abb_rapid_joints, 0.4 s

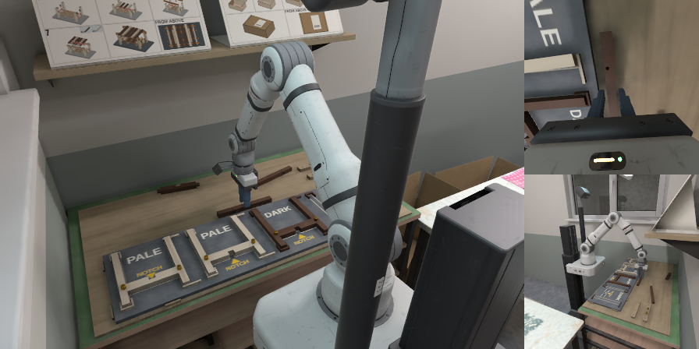R joints 1 41 105 0 34 92, 592 -12 41, 1 0 -100, 100 -7 1, 24. Torso joints 498. Base. Camera -311 446 751, 74 -43 -51, -51 -86 -1
MoveAbsJ [1.3,40.7,104.6,0.2,34.4,92.4], vmax, fine, tool0;
g_MoveTo 24.5;
Set_torso [498.0];
Set_base [0.0,0.0,0.0];

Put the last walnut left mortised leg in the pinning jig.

MoveAbsJ [1.1,42.6,104.5,-0.7,32.8,93.3], vmax, fine, tool0;
g_MoveTo 0.5;
